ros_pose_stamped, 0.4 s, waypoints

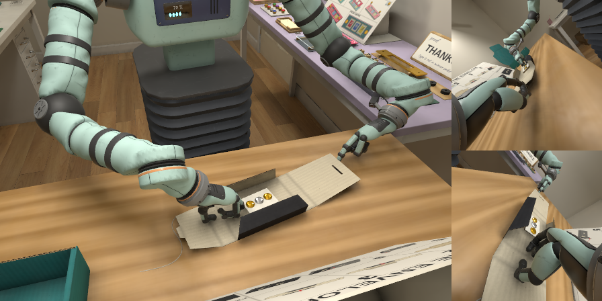R 498 -67 778, 0 0 -100, 10 100 0, 10, tips 14 23 90, 15 55 90, 5 37 63. L 439 292 785, 10 -32 -94, -27 90 -34, 0, tips 28 -65 79, 24 -89 103, 5 -34 54. Base. Camera 889 -181 1290, -74 24 -63, 32 95 -2
right_pose: {position: {x: 0.4984, y: -0.0673, z: 0.7776}, orientation: {x: -0.050, y: -0.999, z: 0.001, w: 0.002}}
right_gripper: {position: 0.0105}
right_thumb: {thumb_x: 0.0142, thumb_y: 0.0228, thumb_z: 0.0898}
right_index: {index_x: 0.0147, index_y: 0.0551, index_z: 0.0904}
right_middle: {middle_x: 0.0052, middle_y: 0.0366, middle_z: 0.0629}
left_pose: {position: {x: 0.4388, y: 0.2924, z: 0.7855}, orientation: {x: -0.141, y: 0.975, z: -0.170, w: 0.026}}
left_gripper: {position: 0.0000}
left_thumb: {thumb_x: 0.0276, thumb_y: -0.0654, thumb_z: 0.0794}
left_index: {index_x: 0.0240, index_y: -0.0886, index_z: 0.1027}
left_middle: {middle_x: 0.0046, middle_y: -0.0341, middle_z: 0.0538}
base: {forward: 0.0000, left: 0.0000, turn_left: 0.000}

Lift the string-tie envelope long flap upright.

right_pose: {position: {x: 0.4981, y: -0.0678, z: 0.7743}, orientation: {x: -0.050, y: -0.999, z: 0.001, w: 0.002}}
right_gripper: {position: 0.0104}
right_thumb: {thumb_x: 0.0142, thumb_y: 0.0238, thumb_z: 0.0908}
right_index: {index_x: 0.0137, index_y: 0.0561, index_z: 0.0924}
right_middle: {middle_x: 0.0052, middle_y: 0.0366, middle_z: 0.0631}
left_pose: {position: {x: 0.4418, y: 0.2683, z: 0.8374}, orientation: {x: -0.142, y: 0.974, z: -0.175, w: 0.024}}
left_thumb: {thumb_x: 0.0276, thumb_y: -0.0653, thumb_z: 0.0794}
left_index: {index_x: 0.0240, index_y: -0.0936, index_z: 0.1017}
base: {forward: -0.0001, left: -0.0001, turn_left: 0.000}
